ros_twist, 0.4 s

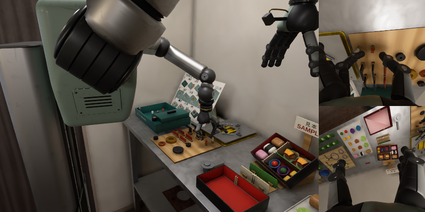R 550 -103 1334, 0 0 -100, 0 100 0, 126, tips 0 -75 145, 23 74 147, 0 74 147, -23 74 147. L 510 304 913, 7 2 -100, -99 -11 -7, 34, tips 0 27 145, 23 -102 129, 0 -25 147, -23 -100 131. Base. Camera 99 -581 1432, 18 92 -34, 98 -20 -3

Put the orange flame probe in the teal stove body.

right_twist: {linear: {x: 0.000, y: 0.000, z: 0.000}, angular: {x: 0.00, y: 0.00, z: 0.00}}
right_gripper: {position: 0.126}
right_thumb: {thumb_x: 0.000, thumb_y: 0.000, thumb_z: 0.000}
right_index: {index_x: 0.000, index_y: 0.000, index_z: 0.000}
right_middle: {middle_x: 0.000, middle_y: 0.000, middle_z: 0.000}
right_ring: {ring_x: 0.000, ring_y: 0.000, ring_z: 0.000}
left_twist: {linear: {x: 0.001, y: 0.000, z: -0.017}, angular: {x: -0.03, y: 0.00, z: 0.00}}
left_gripper: {position: 0.017}
left_thumb: {thumb_x: 0.000, thumb_y: -0.006, thumb_z: -0.001}
left_index: {index_x: 0.000, index_y: -0.001, index_z: 0.001}
left_middle: {middle_x: 0.000, middle_y: 0.009, middle_z: -0.002}
left_ring: {ring_x: 0.000, ring_y: 0.001, ring_z: 0.000}
cmd_vel: {linear: {x: 0.000, y: 0.000}, angular: {z: 0.000}}
